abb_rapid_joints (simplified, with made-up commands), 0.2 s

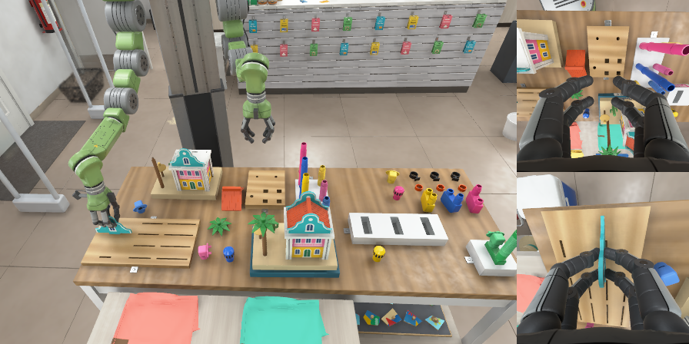R joints 18 24 27 37 151 97 -32, 615 -366 82, 12 -3 -99, -96 26 -13, 0, tips 18 -8 146, 18 7 146, -18 8 146, -18 -7 146. L joints 1 -6 85 37 113 156 7, 530 202 297, 0 0 -100, 26 96 0, 28, tips 18 22 146, 18 -22 146, -18 -22 147, -18 22 146. Torso joints 844. Base. Camera 1449 51 986, -73 11 -68, 19 98 -4
T_ROB_R: MoveAbsJ [17.7,24.0,27.0,37.3,151.1,96.9,-32.3], v10, fine, tool0;
T_ROB_R: g_MoveTo 0.0;
T_ROB_R: Set_thumb [18.5,-8.0,145.9];
T_ROB_R: Set_index [18.4,7.2,145.9];
T_ROB_R: Set_middle [-18.4,7.7,146.3];
T_ROB_R: Set_ring [-18.4,-7.5,146.5];
T_ROB_L: MoveAbsJ [0.7,-5.7,85.1,37.0,112.8,156.3,6.7], v10, fine, tool0;
T_ROB_L: g_MoveTo 27.6;
T_ROB_L: Set_thumb [18.4,21.7,146.5];
T_ROB_L: Set_index [18.4,-21.9,146.3];
T_ROB_L: Set_middle [-18.4,-21.8,146.6];
T_ROB_L: Set_ring [-18.4,21.7,146.4];
Set_torso [844.2];
Set_base [0.0,0.0,0.0];

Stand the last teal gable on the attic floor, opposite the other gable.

T_ROB_R: MoveAbsJ [18.9,20.2,31.8,40.3,148.5,102.9,-31.8], v150, fine, tool0;
T_ROB_R: Set_thumb [18.5,8.3,137.2];
T_ROB_R: Set_index [18.4,-15.6,133.1];
T_ROB_R: Set_middle [-18.4,-16.9,132.4];
T_ROB_R: Set_ring [-18.4,17.4,132.5];
T_ROB_L: MoveAbsJ [0.7,-5.9,85.2,37.0,112.8,156.4,6.7], v10, fine, tool0;
T_ROB_L: g_MoveTo 27.9;
T_ROB_L: Set_thumb [18.4,22.0,146.3];
T_ROB_L: Set_index [18.4,-22.0,146.2];
T_ROB_L: Set_middle [-18.4,-21.2,146.3];
T_ROB_L: Set_ring [-18.4,21.9,146.4];
Set_base [0.1,0.1,0.0];
